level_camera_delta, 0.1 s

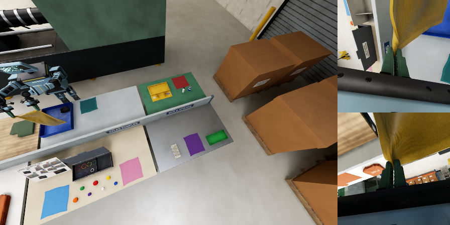R -1791 1327 553, 22 80 -55, 97 -11 23, 4. L -1548 1330 649, 20 81 -55, -4 57 82, 5. Base. Camera 1829, 5 90 44, 100 -6 0

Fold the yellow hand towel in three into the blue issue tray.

R491519522503500501502 L493519523503500501501 B500500500
